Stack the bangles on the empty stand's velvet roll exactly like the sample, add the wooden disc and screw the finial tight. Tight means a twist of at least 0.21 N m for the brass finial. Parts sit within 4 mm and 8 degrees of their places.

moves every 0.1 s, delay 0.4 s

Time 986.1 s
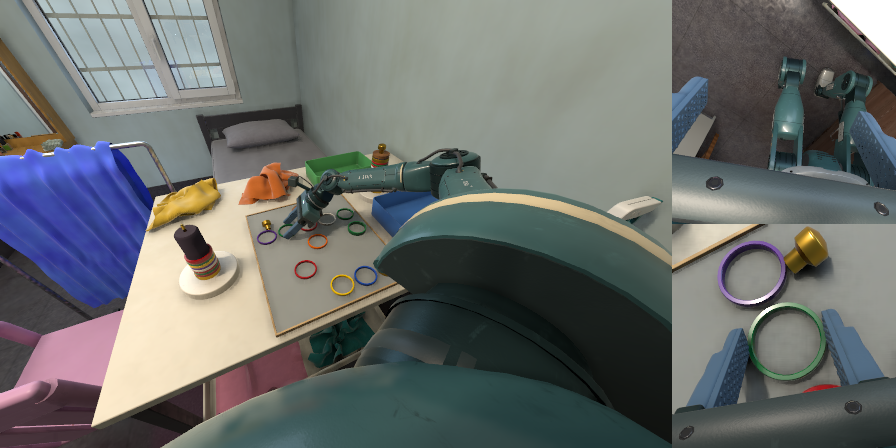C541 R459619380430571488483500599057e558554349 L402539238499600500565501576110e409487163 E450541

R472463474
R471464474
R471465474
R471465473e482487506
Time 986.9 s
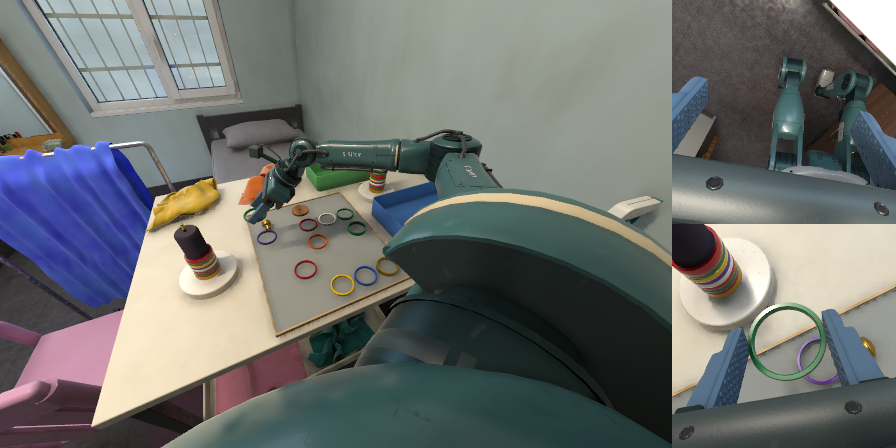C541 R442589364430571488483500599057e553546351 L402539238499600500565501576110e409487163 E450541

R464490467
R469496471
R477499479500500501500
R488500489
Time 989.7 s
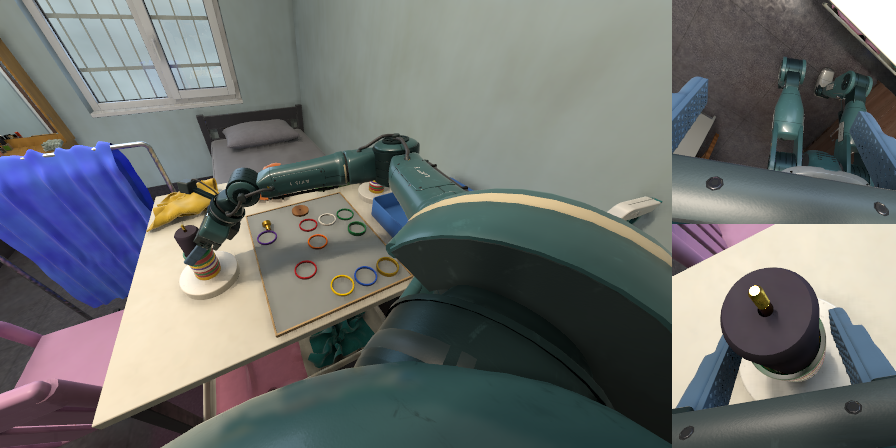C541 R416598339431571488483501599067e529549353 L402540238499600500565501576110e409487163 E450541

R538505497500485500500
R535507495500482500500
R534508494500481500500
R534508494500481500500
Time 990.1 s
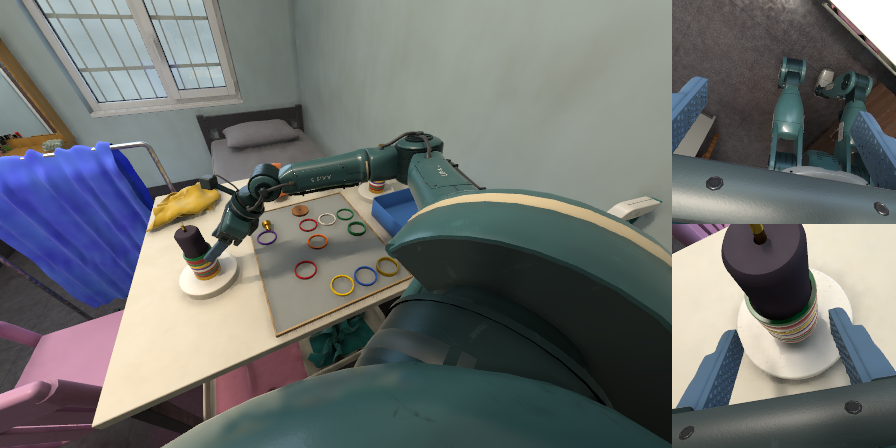C541 R429596340431571485479500598067e542548353 L402539238499600500565501576110e409487163 E450541

R535508494500481500500
R535508495500482500500
R535508495500482499500
R535508495499481499500
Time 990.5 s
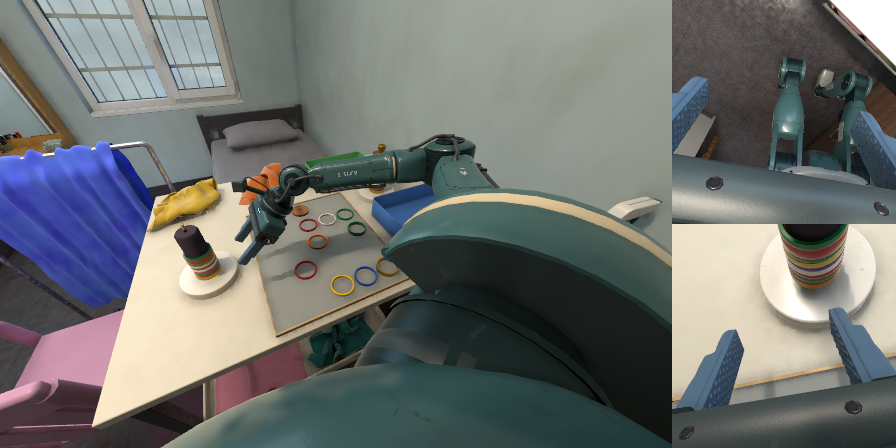C541 R443598339435571472460500592067e554548351 L402540238499600500565501576110e409487163 E450541

R535507495499481500500
R535508496500481500500
R535508496500482500500
R537508495500482500500
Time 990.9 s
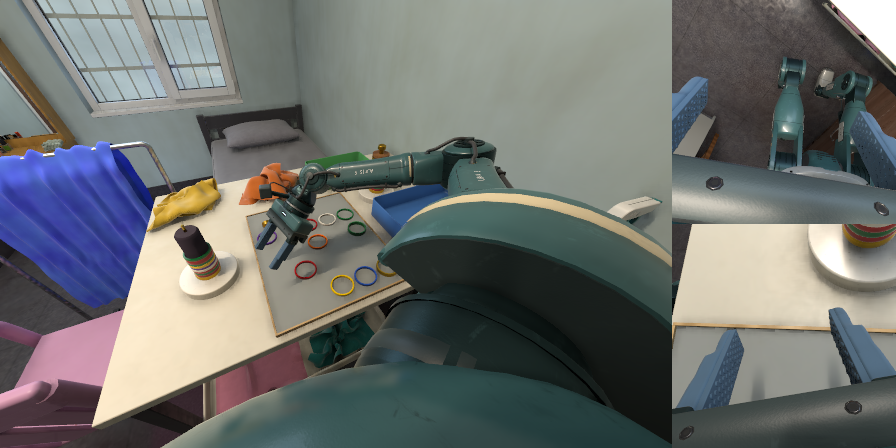C541 R459602337447571454435500576067e562548348 L402539238499600500565501576110e409487163 E450541

R540508495500481499500
R543509495500481499500
R545510495500482500500
R544510495500484500500
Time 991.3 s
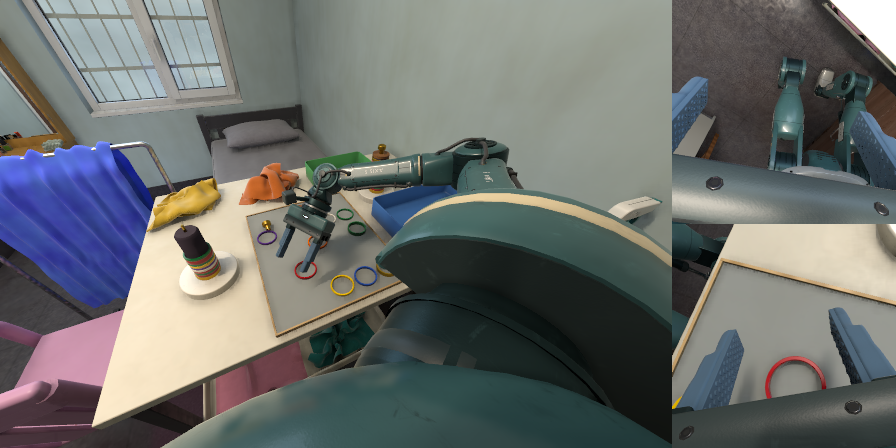C541 R472605335459571442418500558067e566548346 L402539238499600500565501576110e409487163 E450541

R537508495500486499500
R525505497500491499500
R511502499
R502501500500499500500
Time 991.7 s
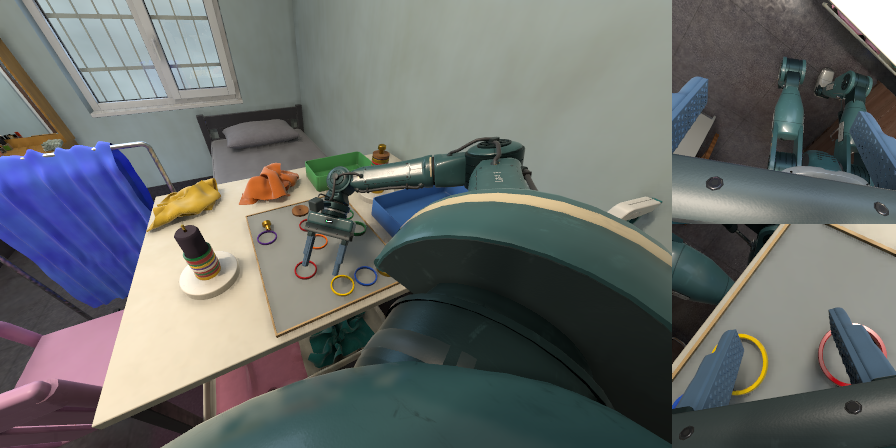C541 R492609333478570433405500531067e571547344 L402540238499600500565501576110e409487163 E450541

hold
hold
R499508495500503500500
R499516491500505500500
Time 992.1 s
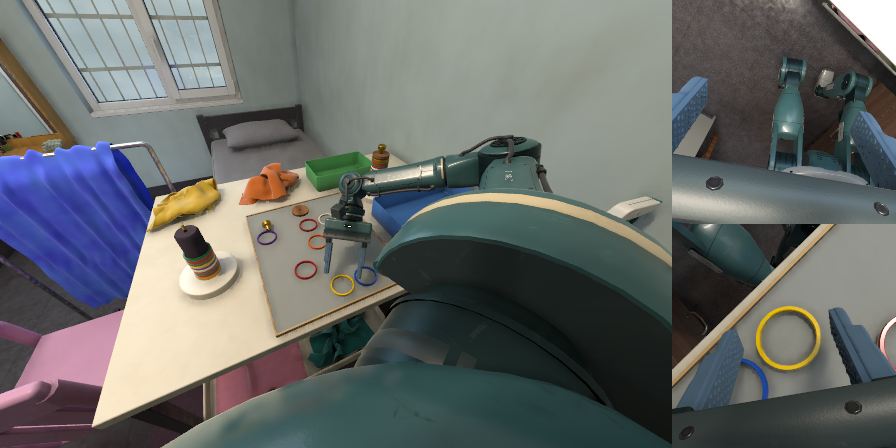C541 R503611331487571430402500518067e575545342 L402540238499600500565501576110e409487163 E450541

R500518492500504499500
R500515497
R500510499
hold
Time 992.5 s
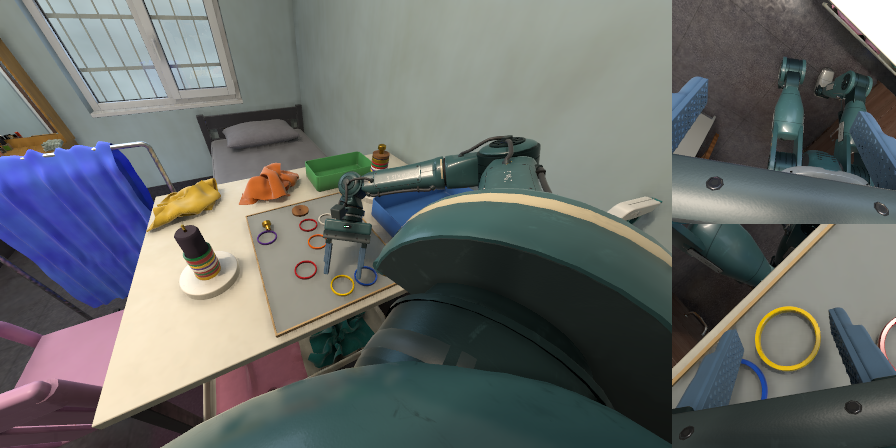C541 R503612331486570430402500519067e575545342 L402540238499600500565501576110e409487163 E450541

hold
R500500500500500501483
hold
hold
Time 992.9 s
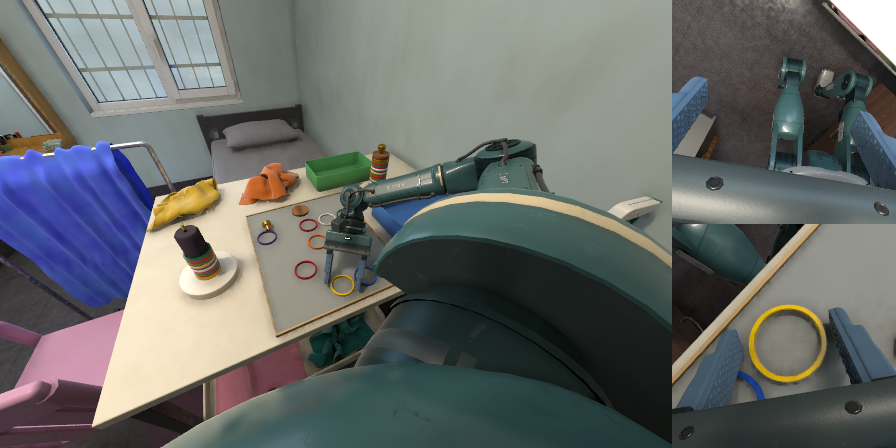C541 R503618329485571431403501523067e574546342 L402540238499600500565501576110e409487163 E450541

hold
hold
hold
R497484500500501499504
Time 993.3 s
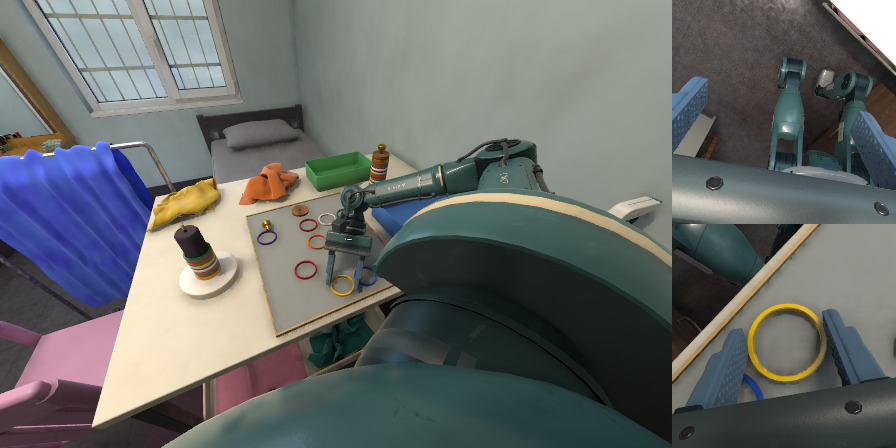C541 R503619329484570431403500523058e574546342 L402540238499600500565501576110e409487163 E450541

R491469501500503500500
R477466502501509500500
R464471503500516500500
R456474504499519500500
R454475505499520501500
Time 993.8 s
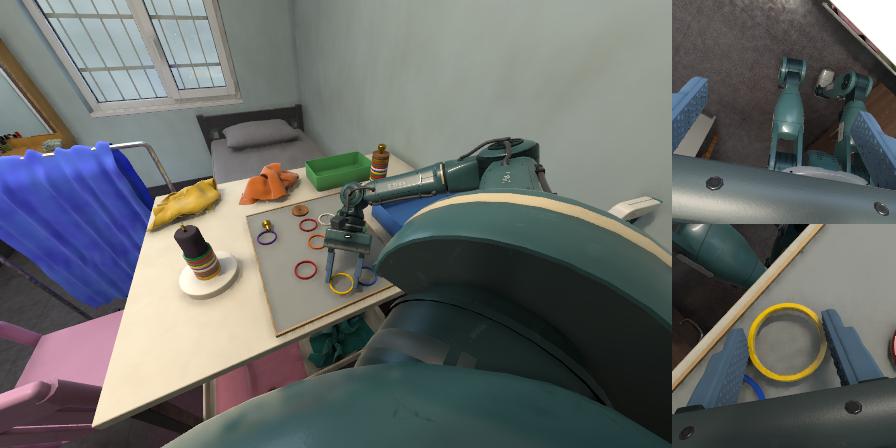C541 R502615329484571431403501524057e575546341 L402539238499600500565501576110e409487163 E450541

R454475505500520501500
R454475505501520500500
R455475506500520500500e486498509
R455475506500520501500
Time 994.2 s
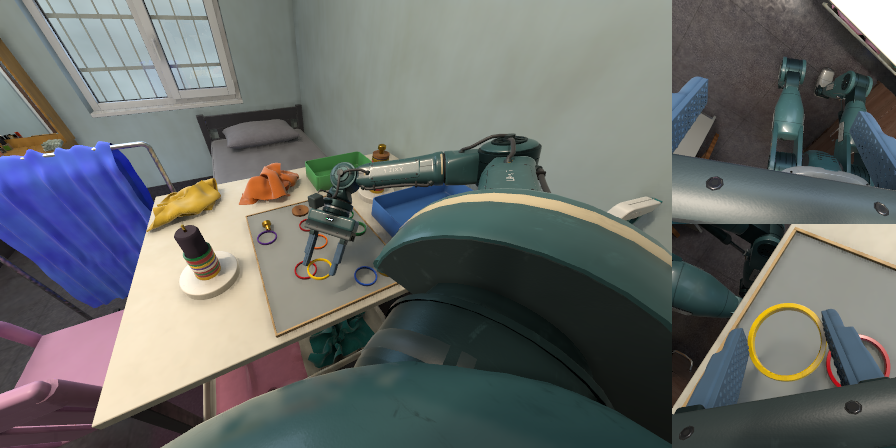C541 R487602330469571436411501545057e574545342 L402540238499600500565501576110e409487163 E450541

R455475506500520501500
R456476506500520500500
R456476506500520500500
R455476506500520501500
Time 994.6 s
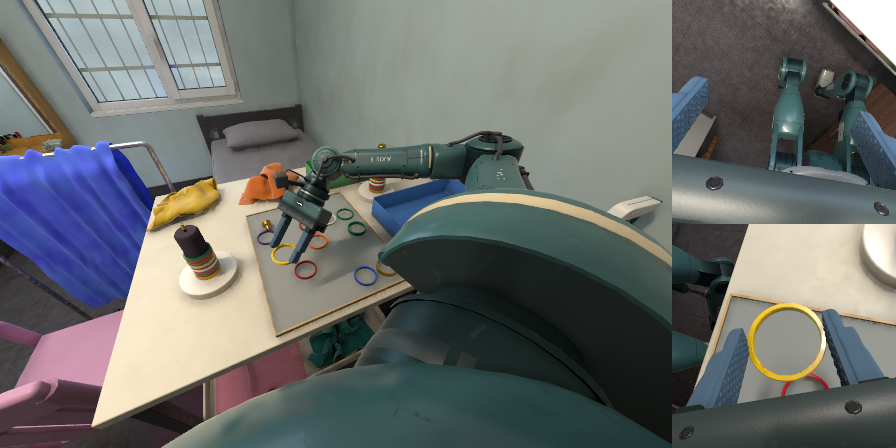C541 R470593332454571447425501566057e568545345 L402539238499600500565501576110e409487163 E450541

R455478507500520501500
R453482507500520500500e463491509 Le500500501
R449487507500518500500
R447493507500514500500
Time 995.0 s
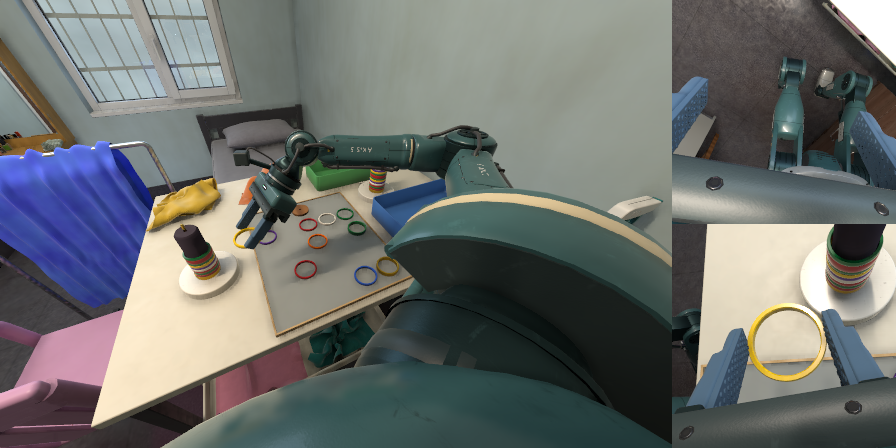C541 R449581335439571464449501586057e559544349 L402539238499600500565501576110e409486163 E450541

R454498506500511500500
R465501505501508500500
R482502503
R494502502500502500500
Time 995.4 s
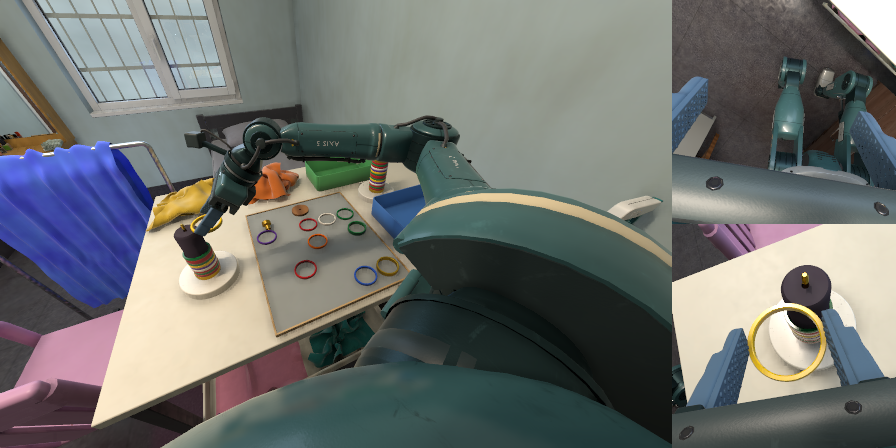C541 R431574337432571479471501596057e543542353 L402539238499600500565501576110e409486163 E450541

R500501501
R500500500500500500500
R500502500
R501512500
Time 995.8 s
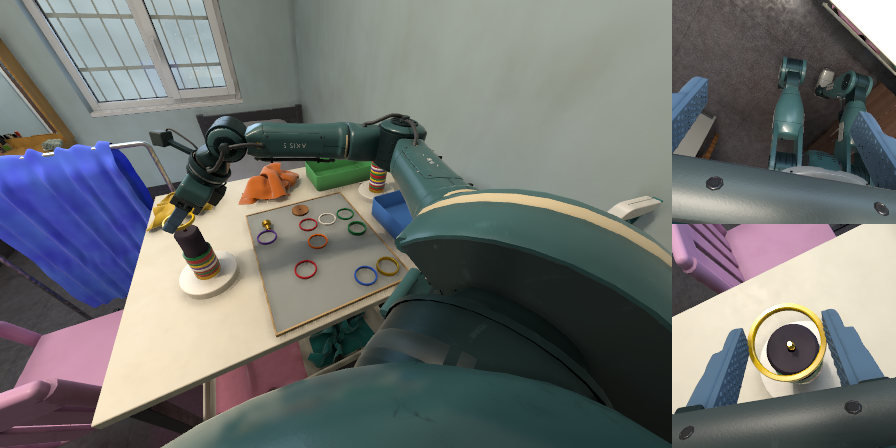C541 R416574339431571488483500598057e529541354 L402539238499600500565501576110e409486163 E450541

R501523500
R501527500
R500526500
R500529500
R500531500e498510499
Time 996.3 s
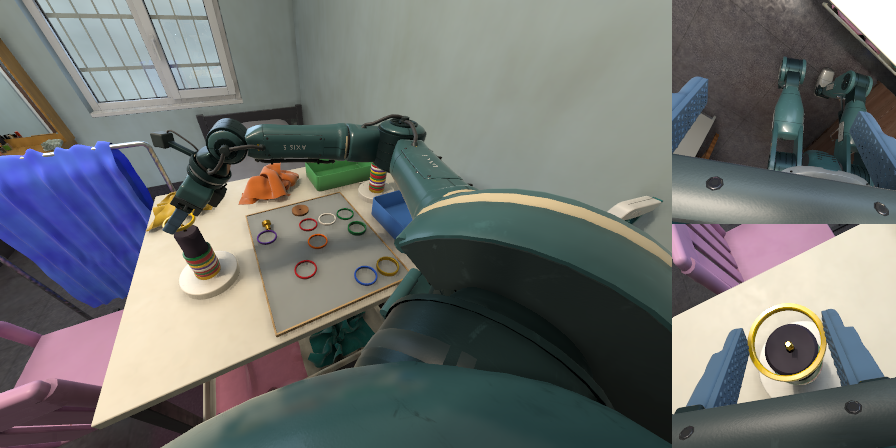C541 R416576339430571488483500599057e529542354 L402539238499600500565501576110e409486163 E450541

R500525500e498507499
R500516500e501503500
R501508500e500502500
hold
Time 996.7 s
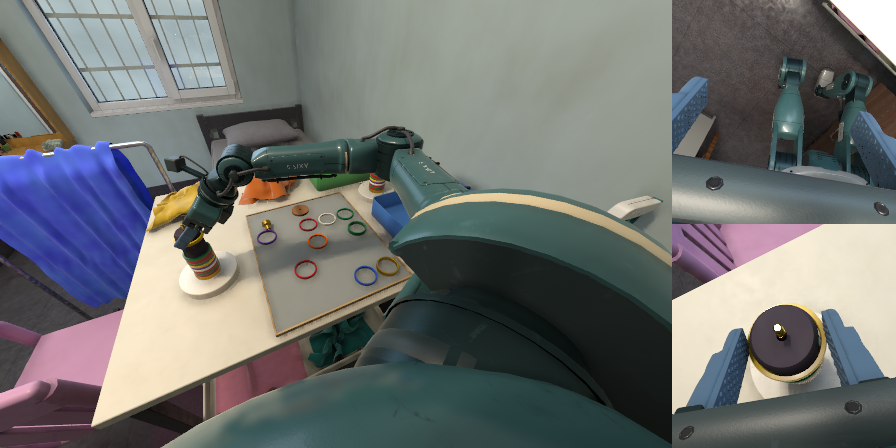C541 R416588339431571488483500599057e529546354 L402539238499600500565501576110e409487163 E450541

hold
hold
R500501500500500500515
R500501500500500500510
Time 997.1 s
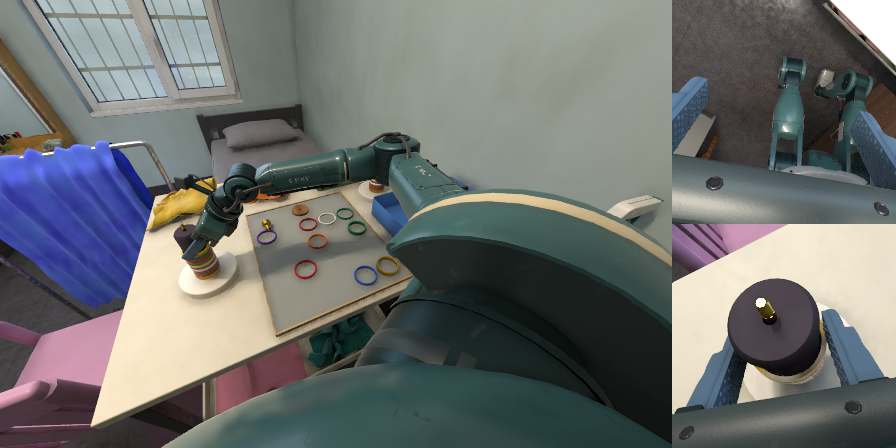C541 R416595339430571488483500599057e529548353 L402539238499600500565501576110e409486163 E450541

hold
hold
R502499500
R514497502
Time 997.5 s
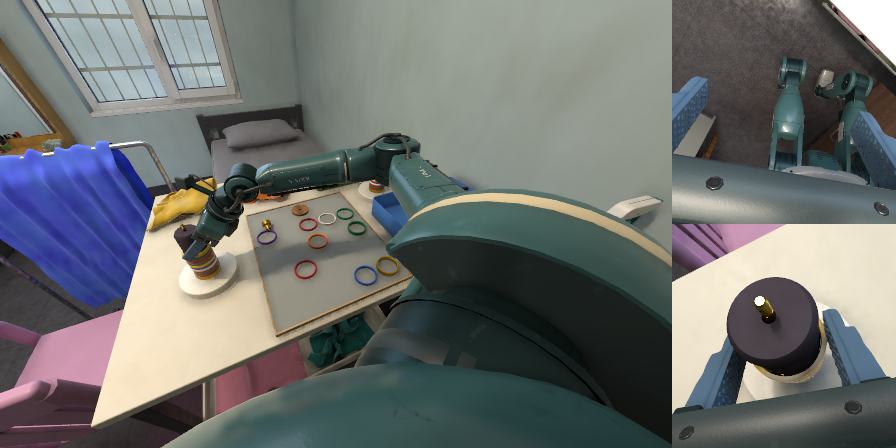C541 R416595339430571488483500599063e529548353 L402539238499600500565501576110e409486163 E450541

R527496505
R534498511500504500500
R534501515500508500500
R526505518500512500500
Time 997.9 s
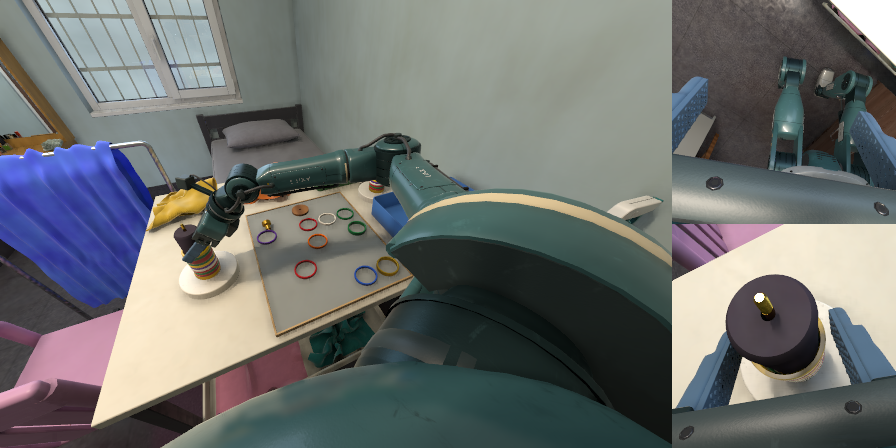C541 R417595339430571488483500599067e529549353 L402539238499600500565501576110e409486163 E450541

R517509520500516500500
R512512520500517500500
R512512520500518500500
R513512522500518500500
